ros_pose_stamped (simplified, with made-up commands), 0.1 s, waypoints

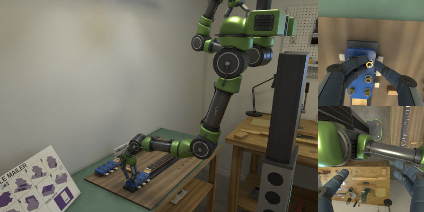R 222 -274 1747, -17 4 -98, 99 0 -17, 90, tips 0 -54 146, 12 53 147, -12 53 147. L 579 259 928, 0 0 -100, 100 -6 0, 12, tips 0 15 146, 12 -14 146, -12 -14 147. Base. Camera -215 1189 1672, 53 -81 -27, -84 -55 1
right_pose: {position: {x: 0.2217, y: -0.2740, z: 1.7471}, orientation: {x: -0.705, y: -0.704, z: 0.046, w: 0.076}}
right_gripper: {position: 0.0900}
right_thumb: {thumb_x: 0.0000, thumb_y: -0.0540, thumb_z: 0.1458}
right_index: {index_x: 0.0115, index_y: 0.0530, index_z: 0.1468}
right_middle: {middle_x: -0.0115, middle_y: 0.0530, middle_z: 0.1468}
left_pose: {position: {x: 0.5792, y: 0.2593, z: 0.9281}, orientation: {x: 0.729, y: 0.685, z: 0.000, w: 0.001}}
left_gripper: {position: 0.0122}
left_thumb: {thumb_x: 0.0000, thumb_y: 0.0153, thumb_z: 0.1456}
left_index: {index_x: 0.0115, index_y: -0.0140, index_z: 0.1464}
left_middle: {middle_x: -0.0115, middle_y: -0.0141, middle_z: 0.1466}
base: {forward: 0.0000, left: 0.0000, turn_left: 0.000}

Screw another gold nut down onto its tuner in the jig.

right_pose: {position: {x: 0.2210, y: -0.2735, z: 1.7469}, orientation: {x: -0.705, y: -0.704, z: 0.043, w: 0.072}}
right_gripper: {position: 0.0901}
right_thumb: {thumb_x: 0.0000, thumb_y: -0.0543, thumb_z: 0.1458}
right_index: {index_x: 0.0115, index_y: 0.0526, index_z: 0.1468}
right_middle: {middle_x: -0.0115, middle_y: 0.0526, middle_z: 0.1468}
left_pose: {position: {x: 0.5786, y: 0.2584, z: 0.9276}, orientation: {x: 0.730, y: 0.684, z: -0.001, w: 0.000}}
left_gripper: {position: 0.0030}
left_thumb: {thumb_x: 0.0000, thumb_y: 0.0103, thumb_z: 0.1456}
left_index: {index_x: 0.0115, index_y: -0.0100, index_z: 0.1464}
left_middle: {middle_x: -0.0115, middle_y: -0.0091, middle_z: 0.1466}
base: {forward: 0.0004, left: 0.0000, turn_left: 0.000}
